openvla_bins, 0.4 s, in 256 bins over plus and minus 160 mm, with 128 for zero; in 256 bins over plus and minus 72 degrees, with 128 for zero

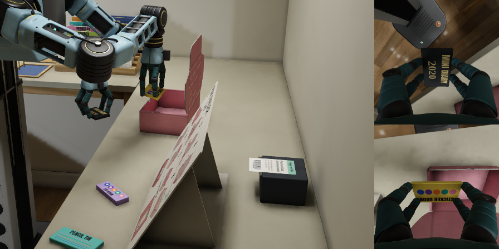R -109 -118 1592, -4 92 38, 19 -37 91, 90, tips 19 -53 131, 19 53 132, -19 43 133, -19 -43 133. L -308 -46 1692, -3 92 39, 76 -23 61, 51, tips 19 34 131, 19 -33 131, -19 -33 131, -19 34 131. Base. Camera 655, 3 -92 -39

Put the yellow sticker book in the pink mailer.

155 127 182 128 128 128 172 128 128 128 128 128 128 128 128 128 128 128 128 128 128 129 128 128 128 82 128 128 128 128 128 128 128 128 128 128 128 128 128 128 128
